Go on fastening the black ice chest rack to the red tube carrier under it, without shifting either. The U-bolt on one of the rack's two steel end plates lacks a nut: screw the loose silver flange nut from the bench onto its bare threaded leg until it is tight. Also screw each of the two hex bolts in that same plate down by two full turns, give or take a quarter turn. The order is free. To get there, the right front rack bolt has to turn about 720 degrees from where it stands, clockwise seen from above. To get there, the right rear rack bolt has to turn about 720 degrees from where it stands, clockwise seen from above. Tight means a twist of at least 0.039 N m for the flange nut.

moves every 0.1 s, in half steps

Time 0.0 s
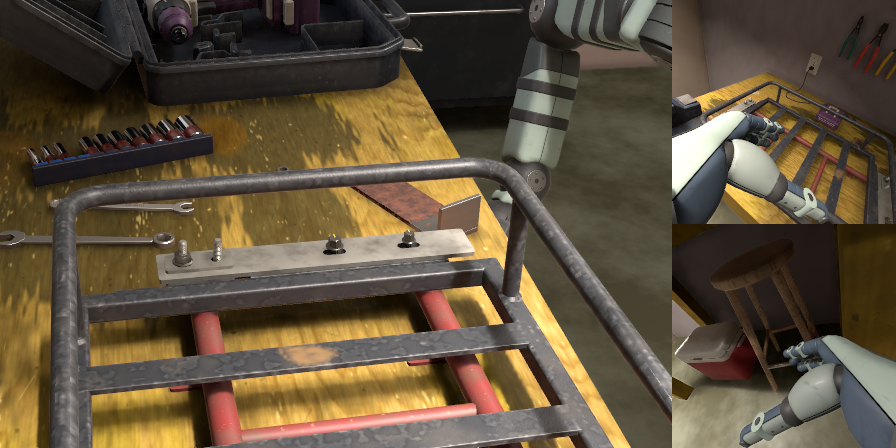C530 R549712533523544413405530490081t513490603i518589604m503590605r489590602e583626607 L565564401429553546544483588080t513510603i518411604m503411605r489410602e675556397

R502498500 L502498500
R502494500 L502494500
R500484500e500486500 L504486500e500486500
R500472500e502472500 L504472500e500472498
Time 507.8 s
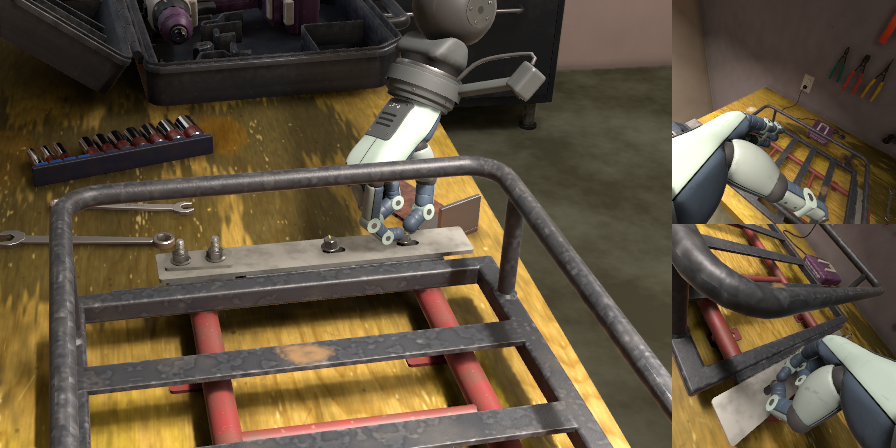C530 R522624460518598489420509441000t513531591i516546593m506538553r492536547e556520519 L565532400429553546544483588080t513510603i518411604m503411605r489410602e675523397

R502506506502520500500
R502506506502522500500
R502506506500524498500
R502506504500526498500
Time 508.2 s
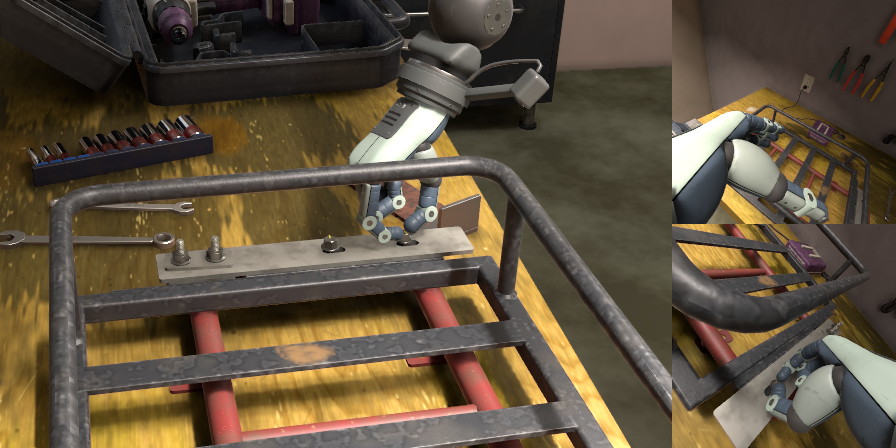C530 R522624460516598486410509457000t513530591i516546593m506538553r492536547e558520516 L565532400429553546544483588080t513510603i518411604m503411605r489410602e675523397

R504506504500524500500
R504506504500524500500
R504506504502524498500
R504506504502524498500
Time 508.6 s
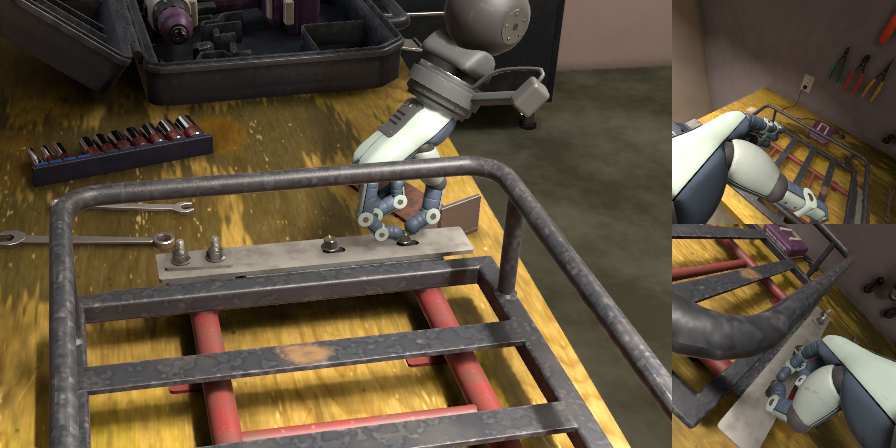C530 R522624460514598484404509473000t513530591i516546593m506538553r492536547e561519512 L565532400429553546544483588080t513510603i518411604m503411605r489410602e675523397

R504506504500524500500
R504506504500524500500t508524481i506477478
R504506504500524498500
R504506504500524498500
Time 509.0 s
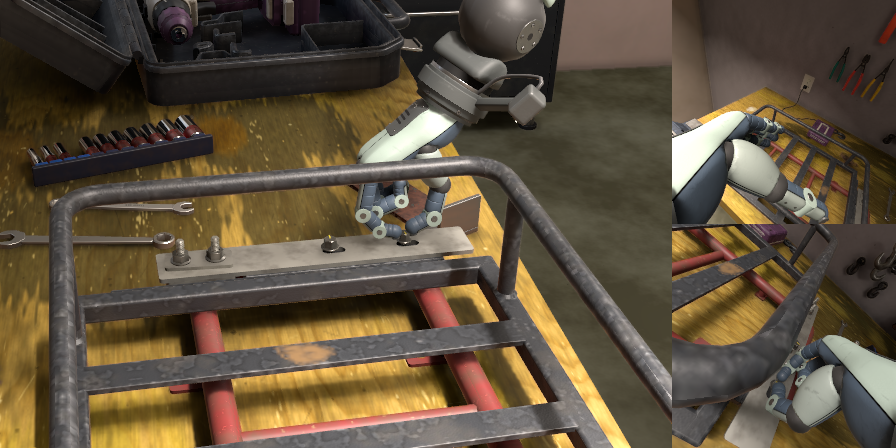C530 R522624460511598482401509488000t514530591i516546593m506538553r492536547e563519508 L565532400429553546544483588080t513510603i518411604m503411605r489410602e675523397

R504506504500520500500
R504506504500512500500
R504506502500506498500
hold
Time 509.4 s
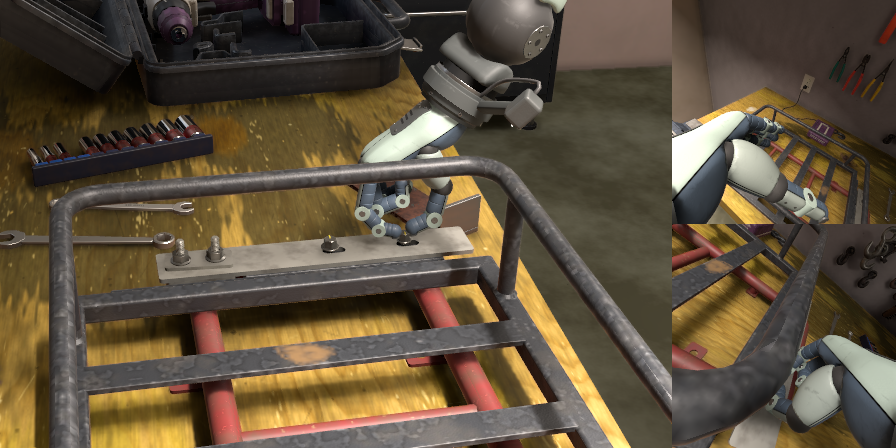C530 R522624460509598481400509498000t514530591i516546593m506538553r492536547e565519506 L565532400429553546544483588080t513510603i518411604m503411605r489410602e675523397

hold
R502504502t506520487i504481485
R500502502t502507497i501492496
Rt500499500i500501500
hold
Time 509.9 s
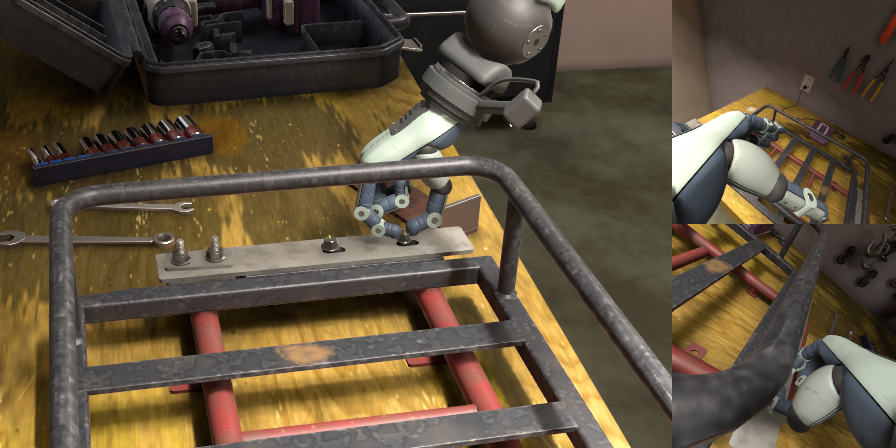C530 R522624460509598481400509498000t513530591i515546593m506538553r492536547e565519506 L565532400429553546544483588080t513510603i518411604m503411605r489410602e675523397

R502502504t500499500
Rt500498500i500502500
Rt500496500i500504500
R500500502500498500500t500492500i499508499m500499503r500499502
R500498502500486500500t501494500m500499506r500499504
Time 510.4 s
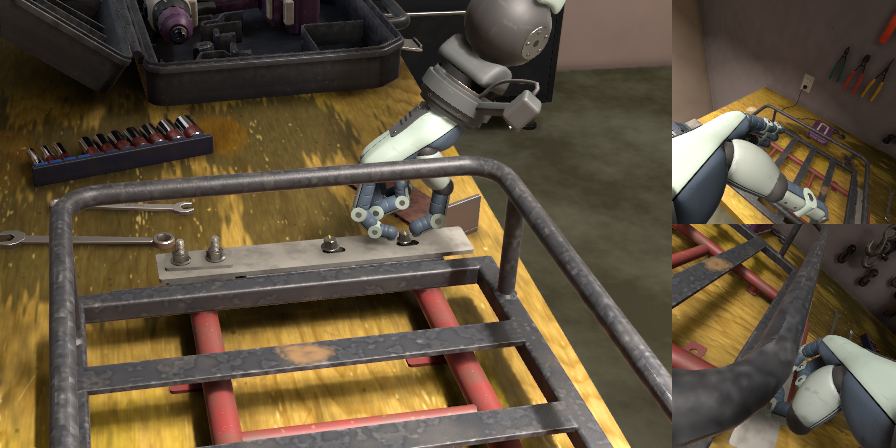C530 R522624460510598481400509498004t514527591i516549592m506538553r492536547e564520506 L565532400429553546544483588080t513510603i518411604m503411605r489410602e675523397

R500498502500472500500t501498500m500499506r500499504
R500498502498458500500m499500505r500499505
R500498500498446500500m499500503r500499504
R498498500498438502500m500500502r500499503
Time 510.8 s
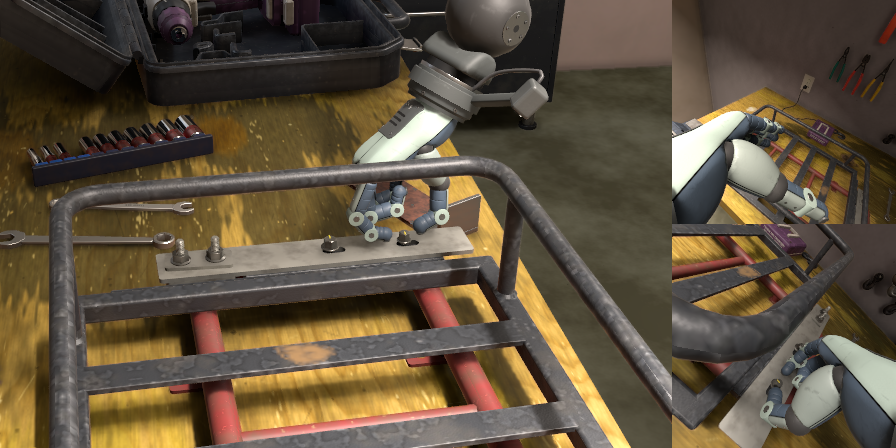C530 R522624460515598485406509467010t514524591i515555592m505537561r492534553e560519513 L565532400429553546544483588080t513510603i518411604m503411605r489410602e675523397

R500498500500434500500r500500502
R500498500500434500500m500500501
R500498500498432500500
R502498500498432500500
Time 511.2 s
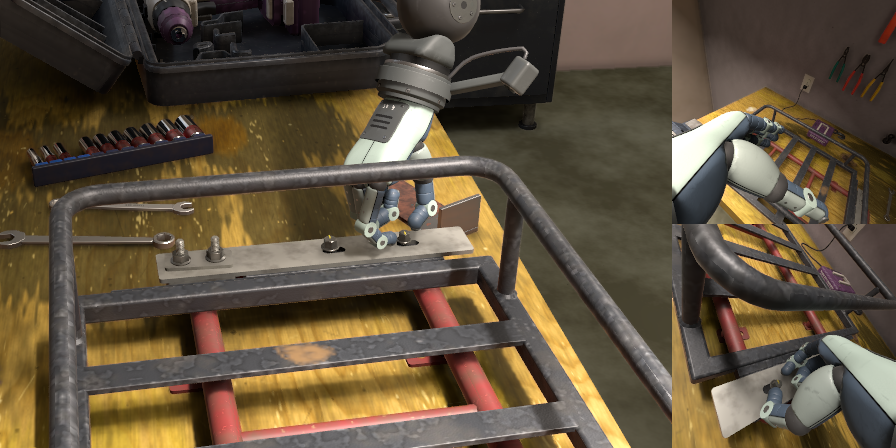C530 R522624460520598493429509431010t514524591i515555592m505536562r492534555e553522521 L565532400429553546544483588080t513510603i518411604m503411605r489410602e675523397

R502498500500434500500
R502498500500440500500
R502498500500448500500
R502498500498460502500
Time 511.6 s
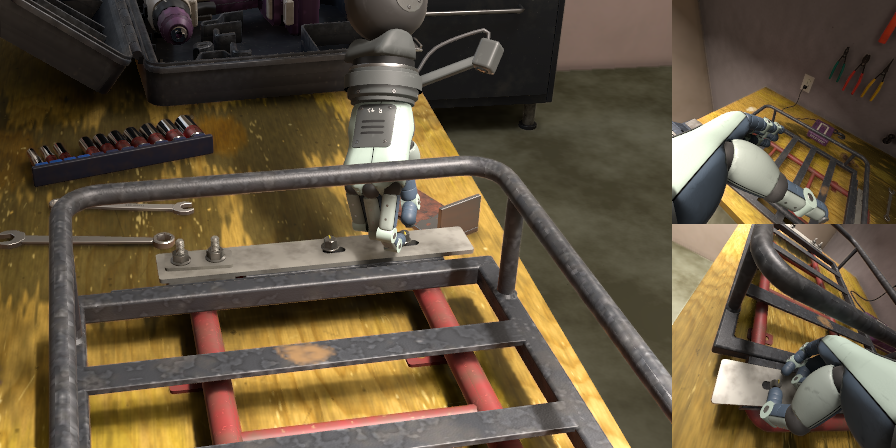C530 R522624459522598504473509404010t514524591i515555592m505536562r492534555e548527523 L565532400429553546544483588080t513510603i518411604m503411605r489410602e675523397

R502500500498474500500
R502498502500488500500
R502498502
hold
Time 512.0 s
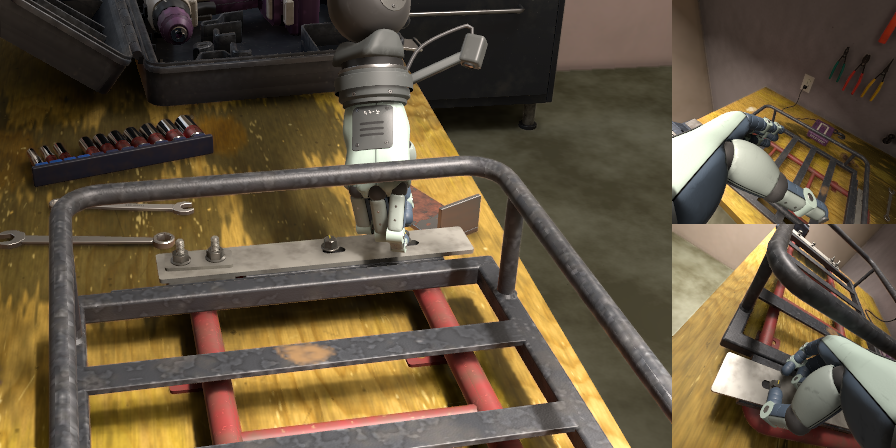C530 R522624459521598506485509401010t514524591i515555592m505536562r492534555e547528522 L565532400429553546544483588080t513510603i518411604m503411605r489410602e675523397

hold
R502502502500504500500t500502500i500498500
R500502504500506500500t500505500i500495500
R500500504
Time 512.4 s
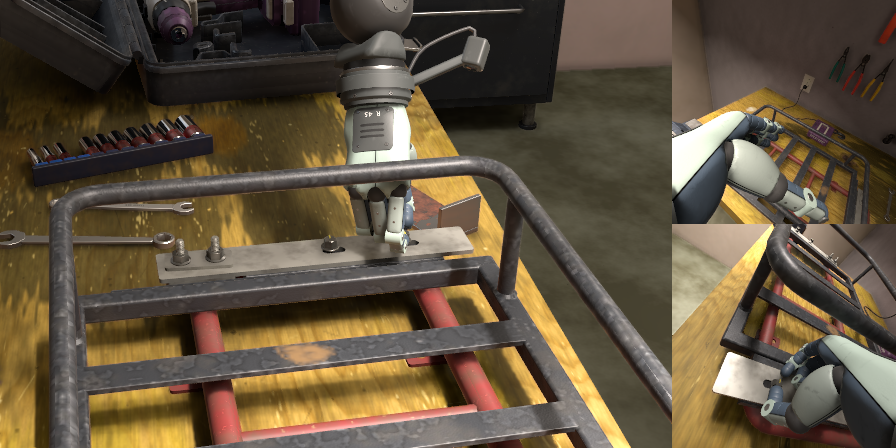C530 R522624460521598505483509402007t515525591i515553592m505536562r492534555e547528522 L565532400429553546544483588080t513510603i518411604m503411605r489410602e675523397

Ri500495500
Ri501495500
Rt500501500i501495500
Rt500502500i501495500
Rt500503500i500499500
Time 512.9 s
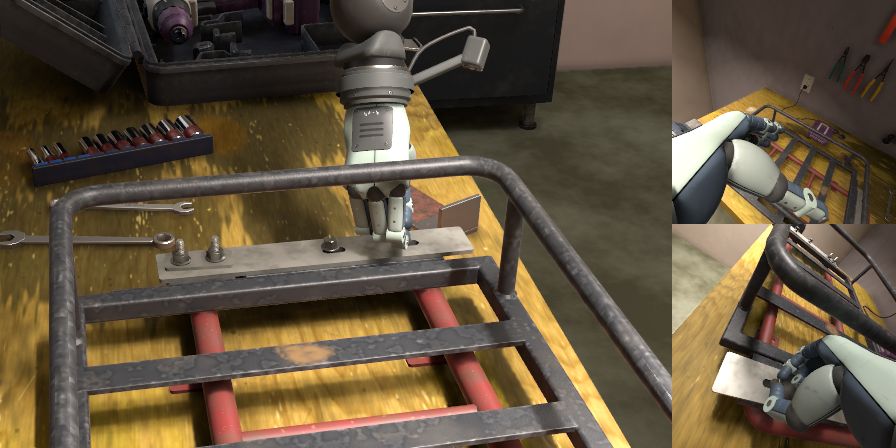C530 R522624460521598505482509402000t515529591i516546592m505536562r492534555e547528523 L565532400429553546544483588080t513510603i518411604m503411605r489410602e675523397

R502500502t500504500
R502500502500502500500t501504498i501495497
R502500502500508500500m500500499r500500499
R502500502500514500500i501493497m500500498r500500498
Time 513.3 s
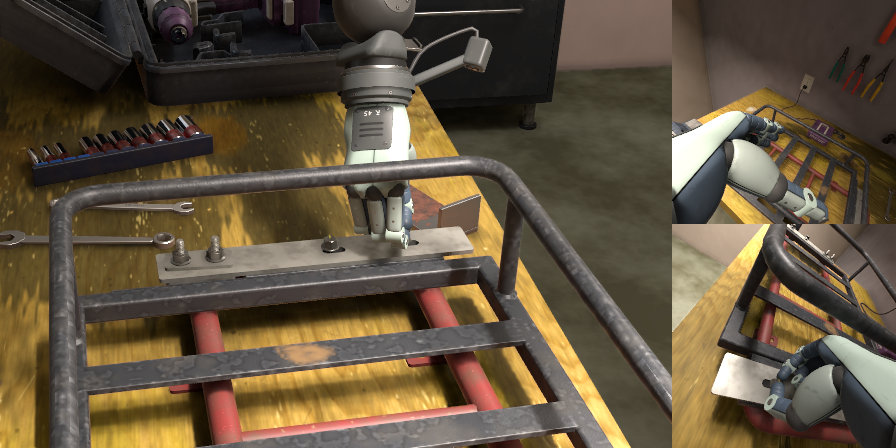C530 R522624460521598504478509403000t515530591i516546592m505537562r492534555e548528523 L565532400429553546544483588080t513510603i518411604m503411605r489410602e675523397

R502498504500518500500t501505497
R502498504500518500500t501506497i501493497m500500498r500500498
Ri501492496
Rt501507496i501492495
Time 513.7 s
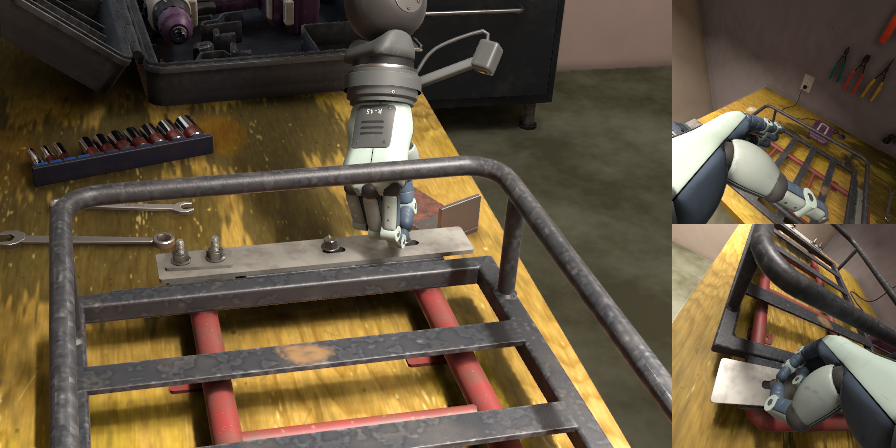C530 R522624460521598502469509405000t514530591i516546593m505537559r492534553e549526523 L565532400429553546544483588080t513510603i518411604m503411605r489410602e675523397

hold
R502500504500502500500t502509495i502491494m500500499r500501499
hold
R502498504500500500500t502510495i502490494m500500499
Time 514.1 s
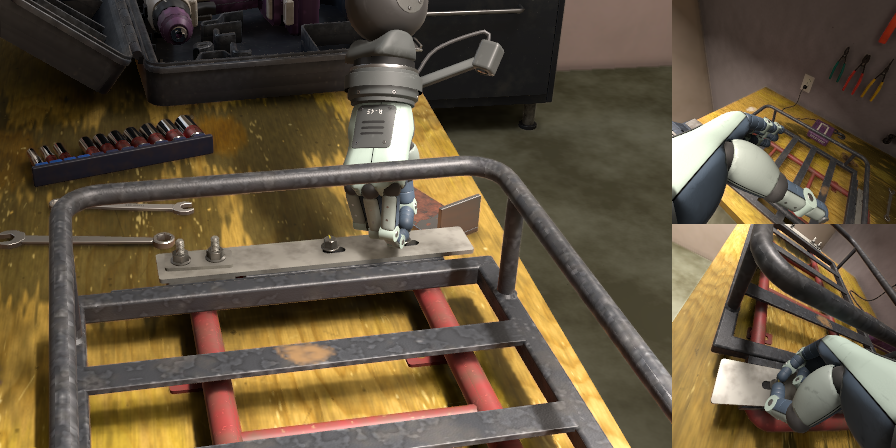C530 R522624460521598502468509406000t514530591i516546592m505537559r492535552e549526523 L565532400429553546544483588080t513510603i518411604m503411605r489410602e675523397

Rt502510494i502489493m500500499r500500499
hold
Rt502512493i502488492m500500499
hold
Ri502487491
Rt502513492i503486490r500500499
hold
Rt502515491i503485489m500500499
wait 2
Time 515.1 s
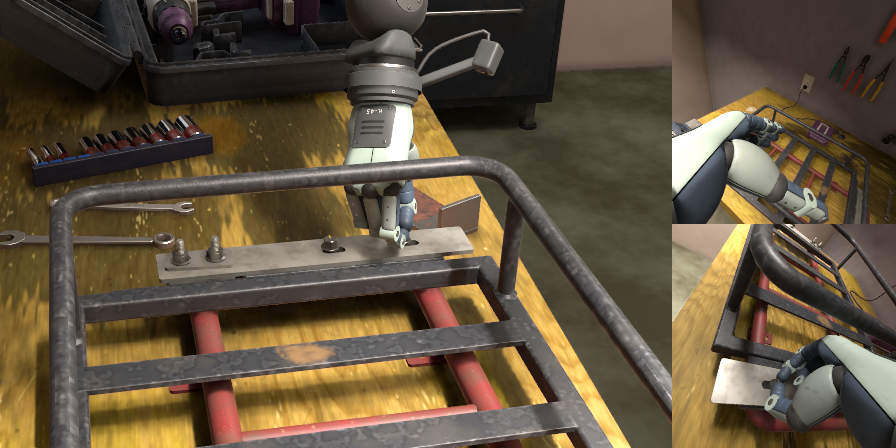C530 R522624460521598502469509405000t514530591i515546593m505537556r492535550e549526523 L565532400429553546544483588080t513510603i518411604m503411605r489410602e675523397

Rt503516490i504483488
hold
Rt503517489i504483487m500501499r500501499
Rt503518488i504482486
hold
Rt504519487i505481485m500500499
hold
Rt504520486i505480484r500500499
hold
Rt504521485i505479483
R502500504
Rt504522484i505479481m500500499
hold
Rt504523483i505478480r500500499
hold
Rt505523482i506477479
Rt505524481i506477478m500500499
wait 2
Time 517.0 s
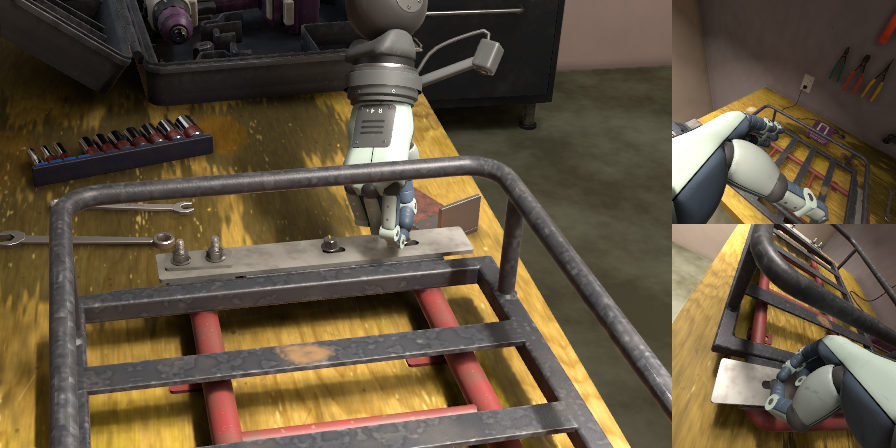C530 R522624460521598502469509405000t514530591i516546593m505537553r492536547e549526523 L565532400429553546544483588080t513510603i518411604m503411605r489410602e675523397

hold
R502502504500502500500
R500504504500506500500
R500504504500510500500
R500506504500512500500
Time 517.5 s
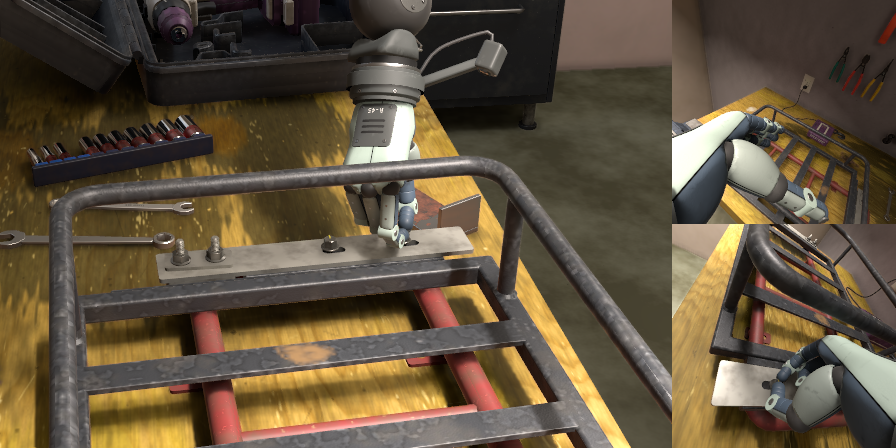C530 R522624460521598501464509407000t514530591i516546593m505537553r492536547e549526523 L565531400429553546544483588080t513510603i518411604m503411605r489410602e675523397

R500506504500514500500
R502506504500516500500
R502506504502518500500
R502506504502518500500
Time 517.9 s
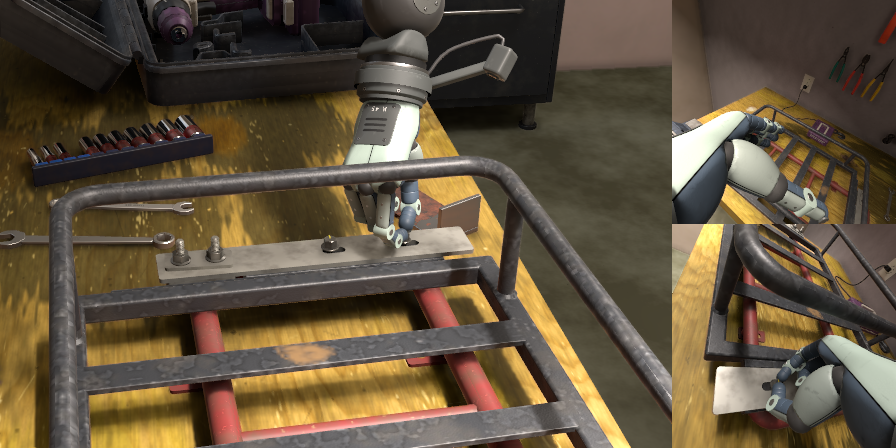C530 R522624460521598499453509412000t513531591i516546593m505537553r492536547e550525523 L565532400429553546544483588080t513510603i518411604m503411605r489410602e675523397

R502506506500516500500
R502506506500518500500
R502506506502520500500
R502506506502520498500
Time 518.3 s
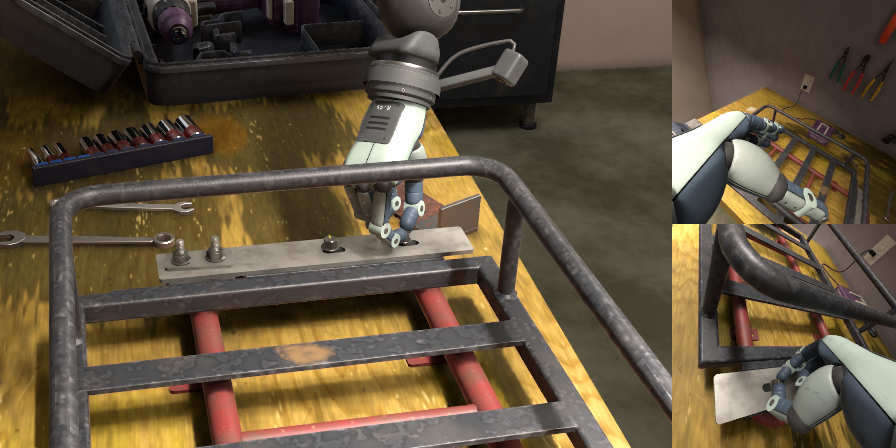C530 R522624460520598496442509419000t513531591i516546593m505537553r492536547e551523522 L565532400429553546544483588080t513510603i518411604m503411605r489410602e675523397

R502506506500520498500
hold
hold
R502506504502502500500
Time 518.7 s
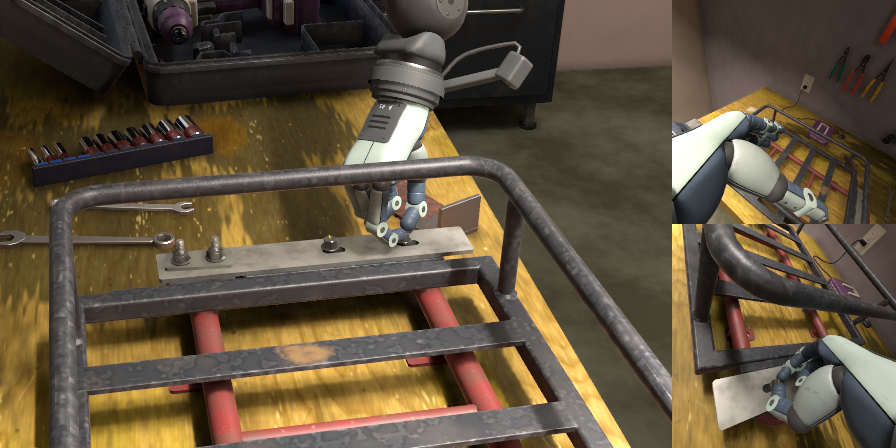C530 R522624460521598494437509423000t513531591i516546593m505537553r492536547e552523522 L565532400429553546544483588080t513510603i518411604m503411605r489410602e675523397

hold
hold
R502506504500508500500
R502506504500514500500
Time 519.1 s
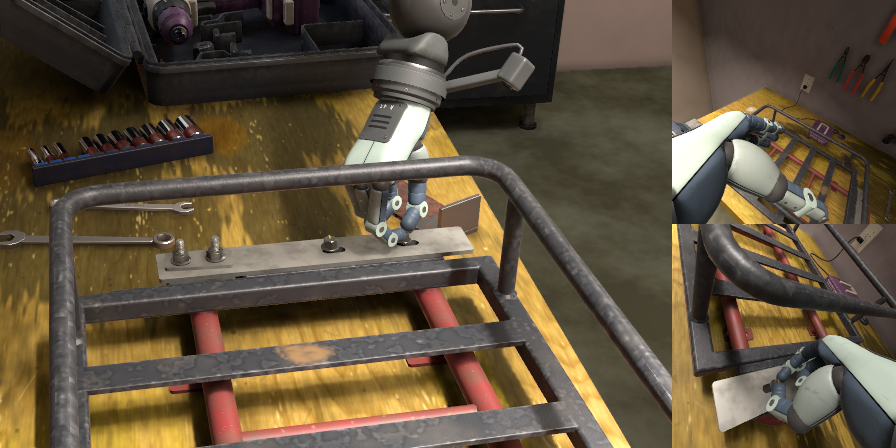C530 R522624460520598493434508425000t513531591i516546593m505537553r492536547e553522522 L565532400429553546544483588080t513510603i518411604m503411605r489410602e675523397

R502506504502518500500
R502506504502520498500
R502506506500522498500
R502506506500524500500
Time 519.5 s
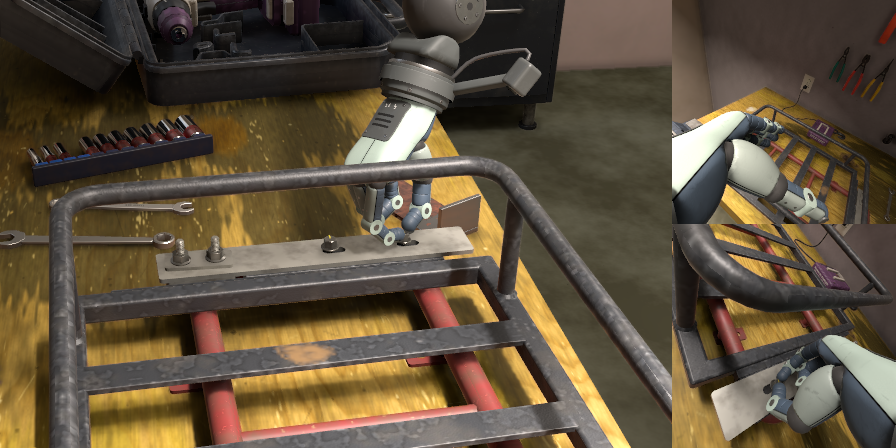C530 R522624460519598490424509436000t513530591i516546593m505537553r492536547e554521520 L565532400429553546544483588080t513510603i518411604m503411605r489410602e675523397

R502506504502524500500
R502506504502524500500
R504506504500524500500
R504506504500522498500
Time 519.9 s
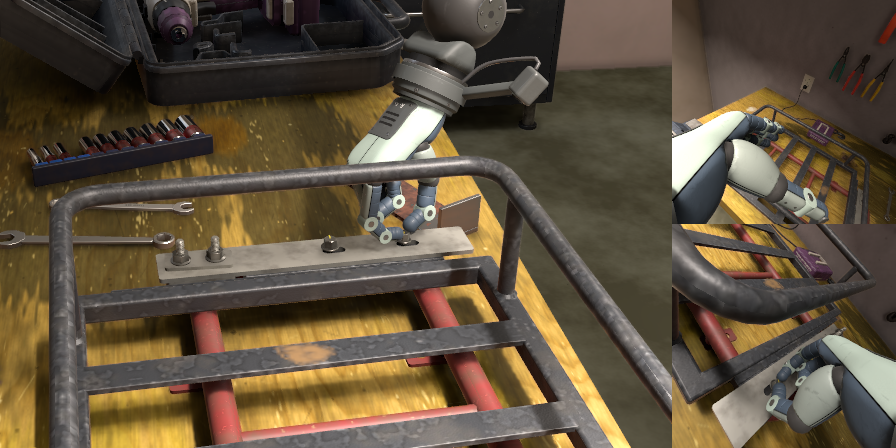C530 R522624460517598488415508448000t513531591i516546593m505537553r492536547e557520517 L565532400429553546544483588080t513510603i518411604m503411605r489410602e675523397

R504506504502518498500
R504506504502512500500
hold
R502506504500502498500
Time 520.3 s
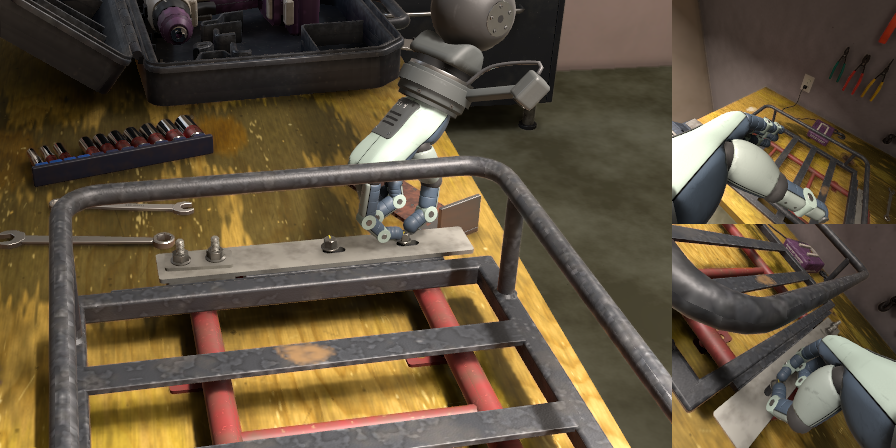C530 R522624460516598487411508456000t513531591i516546593m505537553r492536547e558519515 L565532400429553546544483588080t513510603i518411604m503411605r489410602e675523397

R502506504500502498500
hold
hold
R504506504500508500500
R504506504500514500500
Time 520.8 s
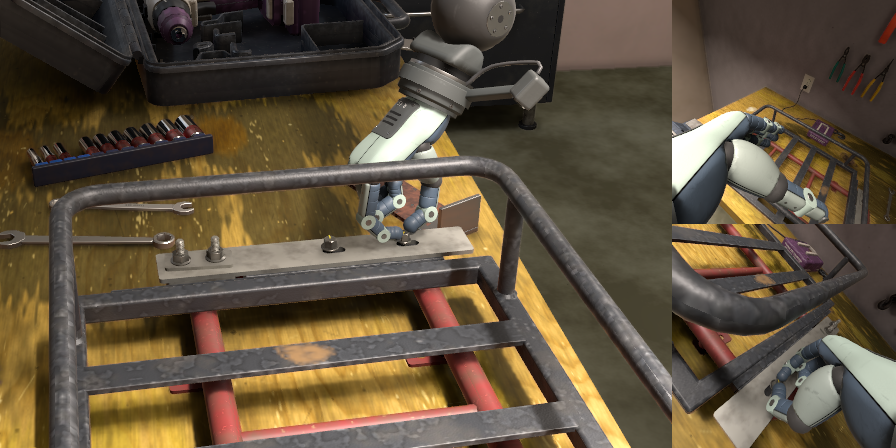C530 R522624460516598486409508458000t513531591i516546593m505537553r492536547e559519515 L565532400429553546544483588080t513510603i518411604m503411605r489410602e675523397

R504506504502516498500
R504506504502520498500
R504506504500522498500
R504506504500524500500
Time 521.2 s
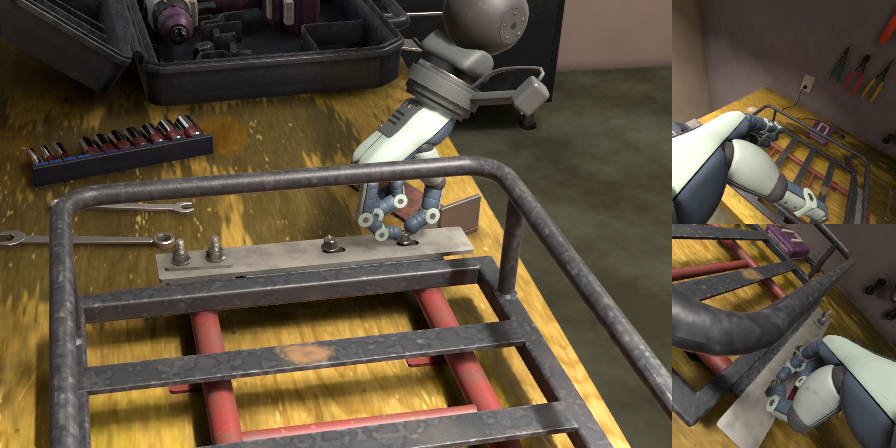C530 R522624460514598484405509471000t513530591i516546593m505537553r492536547e561519512 L565532400429553546544483588080t513510603i518411604m503411605r489410602e675523397

R504506504500524500500
R504506502502524498500
R504506502502524498500
R504506502500522498500
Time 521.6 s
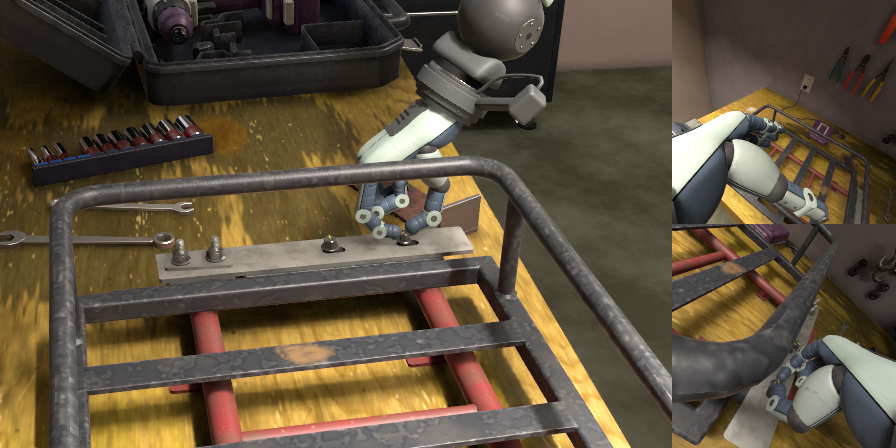C530 R522624460511598482401509488000t513530591i516546593m505537553r492536547e564519508 L565532400429553546544483588080t513510603i518411604m503411605r489410602e675523397

R504506502500518500500
R504506502500512500500
R504506502500506498500
hold
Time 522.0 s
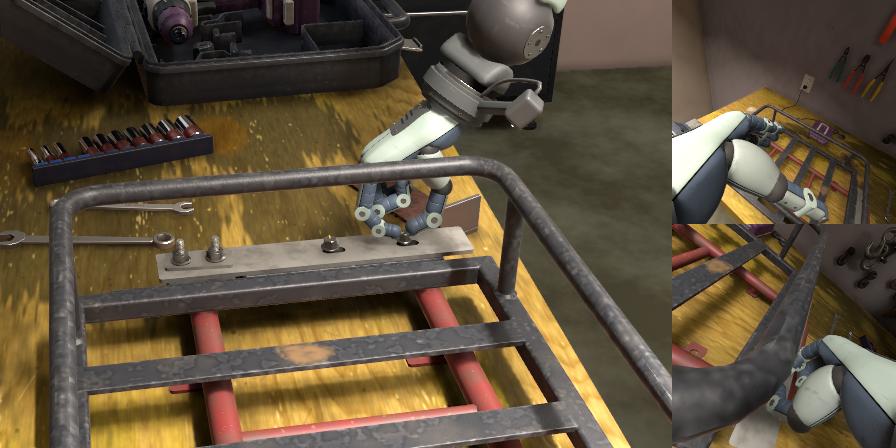C530 R522624460509598481400508497000t513531591i516546593m505537553r492536547e565519506 L565532400429553546544483588080t513510603i518411604m503411605r489410602e675523397

hold
R502504502t506522485i505479482
R500502502t503510495i502490494
Rt500499500i500500501
Ri500501500
Rt500499500
Rt500498500i500502500
Rt500497500i500503500
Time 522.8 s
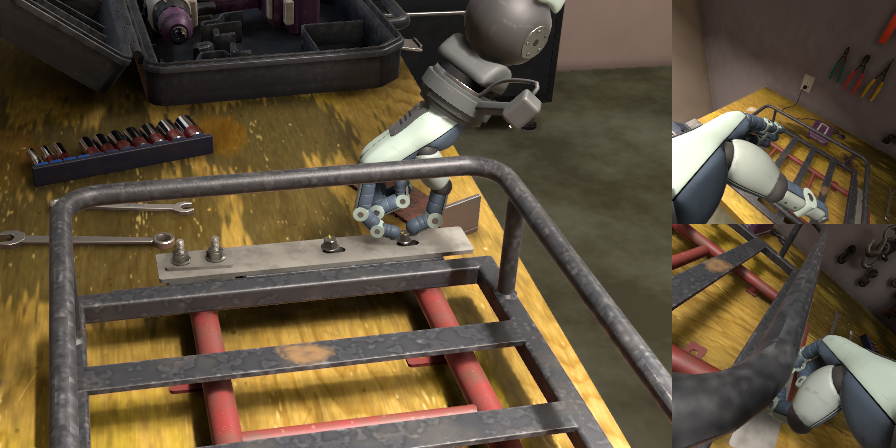C530 R522624460510598481400509498000t513529590i515547593m505537553r492536547e565520506 L565532400429553546544483588080t513510603i518411604m503411605r489410602e675523397

R502500502500498500500t501493500i500507499m500500502r500499502
R500498502500486500500t501493500i499507499m500500505r500499504
R500498502500474500500t501496500r500499505
R500498502498458500500t501500500m500500505r500499505
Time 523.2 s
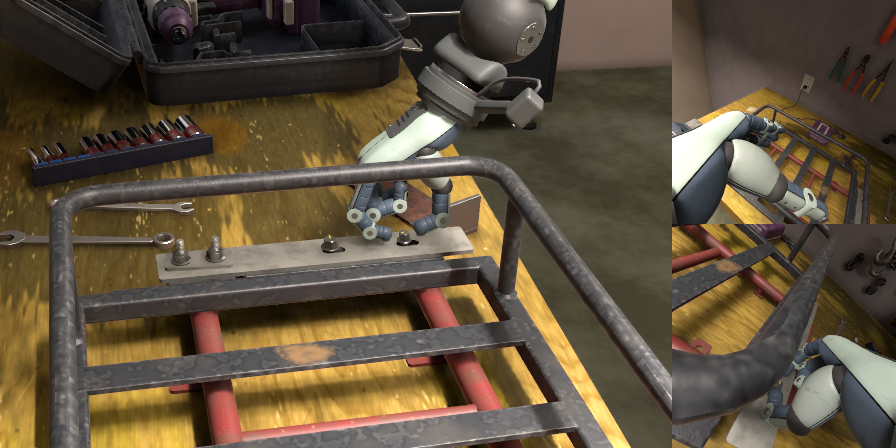C530 R522624460512598483401509488011t514522590i515554592m505537557r492534551e563519508 L565532400429553546544483588080t513510603i518411604m503411605r489410602e675523397

R500498502498446500500m500500505r500499504
R500498502498438500500
R500498500498434500500
R500498500500432502500m500500501r500500501
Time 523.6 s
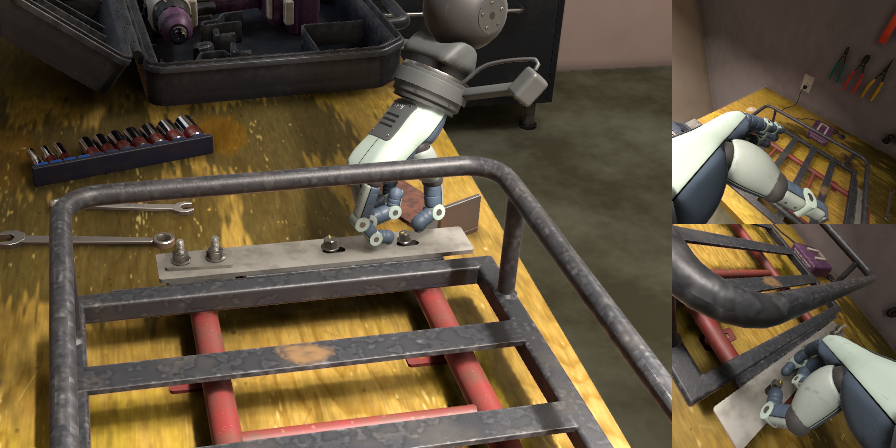C530 R522624460519598489417510445010t514523590i515555592m505537562r492533555e556520518 L565532400429553546544483588080t513510603i518411604m503411605r489410602e675523397

R500498500500432502500
R502498500498432500500
R502498500498434500500
R502498500500440500500
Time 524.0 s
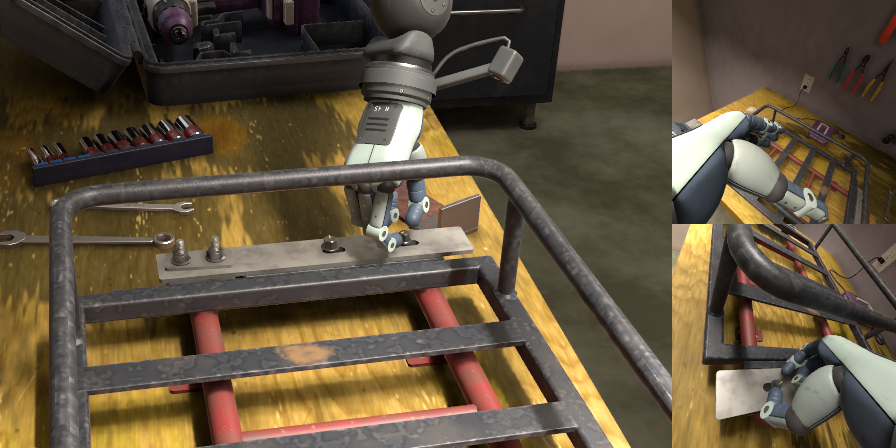C530 R522624459521598499454509411010t514524590i515555592m505537562r492533555e550524523 L565532400429553546544483588080t513510603i518411604m503411605r489410602e675523397

R502500500500448500500
R502500500500462500500
R502500500500474500500
hold
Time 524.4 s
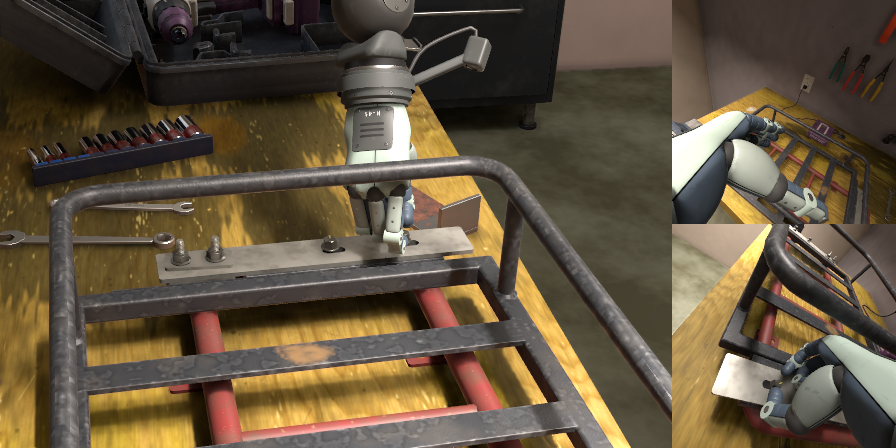C530 R522624459521598505482509402010t514524590i515555592m505537562r492533555e547528522 L565532400429553546544483588080t513510603i518411604m503411605r489410602e675523397

R502498502500496500500
hold
hold
R500500502t500501500i500498499
R500500504t500505500i500495500
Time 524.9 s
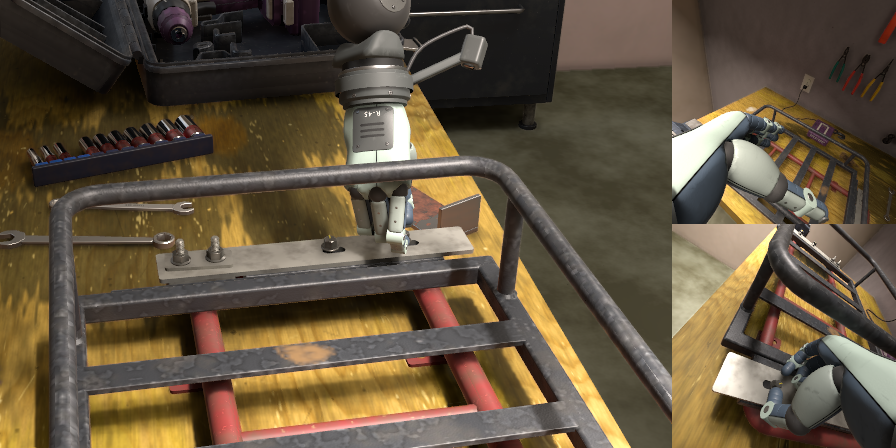C530 R522624459521598506486509401010t514524590i514555592m505537562r492533555e547528522 L565532400429553546544483588080t513510603i518411604m503411605r489410602e675523397

R500500504
Ri500495500
Ri501495500
Rt500501500i501494500
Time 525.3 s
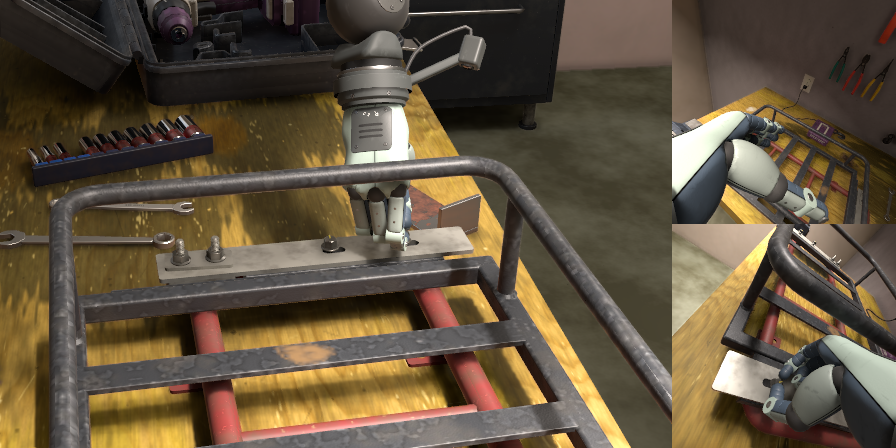C530 R522624460521598506485509401002t514528590i515549592m505537562r492533555e547528522 L565532400429553546544483588080t513510603i518411604m503411605r489410602e675523397

R502498502500498500500t500501500i501495500
Rt500503500i500499499
Rt500504500i500500499
R502500504500502500500t500499500i500498499
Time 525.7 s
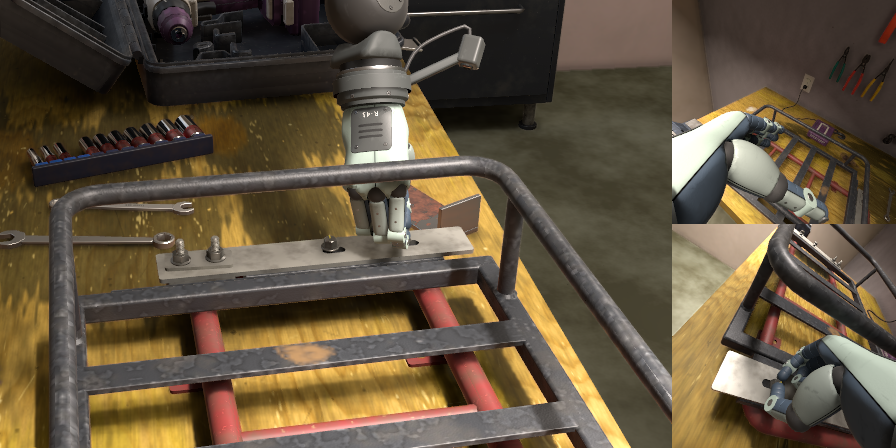C530 R522624460521598506486509401000t514530591i516547592m505537562r492533555e547528522 L565532400429553546544483588080t513510603i518411604m503411605r489410602e675523397

R502500502498508500500t501509495i502489494m500500499r500500499
R502500502500514500500t503517488i504480486m500500497r500500497
R502500504500518500500t504524482i506476479
R502500504500518500500m500500497
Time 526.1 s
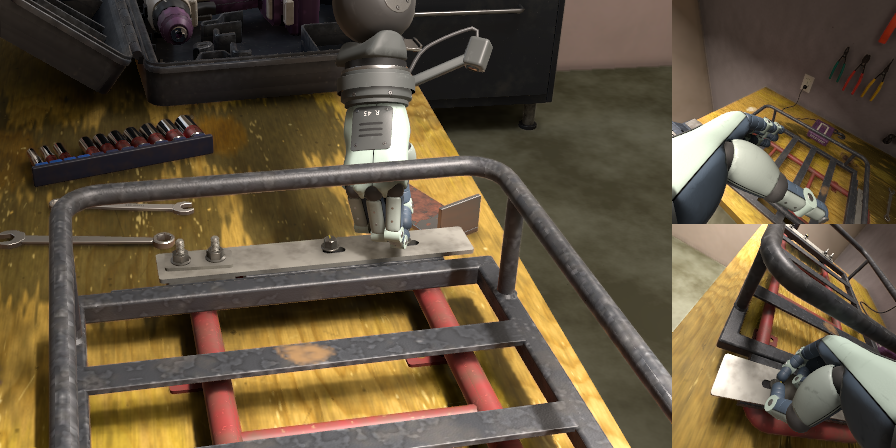C530 R522624460521598504477509403000t514530591i516546592m505537560r492534553e548527523 L565532400429553546544483588080t513510603i518411604m503411605r489410602e675523397

Rt505525481m500500497r500500498
Ri506476478r500500498
Rm500500497r500500498
hold
Rm500500498r500500498
